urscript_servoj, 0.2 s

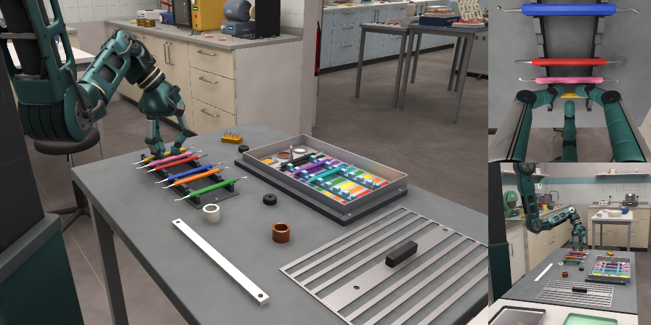R joints -3 1 109 -38 -96 -114, 402 -48 37, 0 1 -100, -31 95 1, 22, tips 0 -19 153, 17 10 153, -17 10 152. Torso joints 819. Base. Camera -418 -412 402, 89 19 -42, 20 -98 -2
servoj([-0.0589, 0.0220, 1.8957, -0.6676, -1.6818, -1.9821])
rq_move(217)
set_thumb([0.000, -0.019, 0.153])
set_index([0.017, 0.010, 0.153])
set_middle([-0.017, 0.010, 0.152])
set_torso([0.819])
set_base([0.000, 0.000, 0.0000])

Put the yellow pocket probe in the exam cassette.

servoj([-0.0580, 0.0169, 1.8725, -0.6657, -1.6578, -1.9646])
set_thumb([0.000, -0.020, 0.153])
set_middle([-0.017, 0.009, 0.152])
set_base([0.000, 0.000, -0.0002])
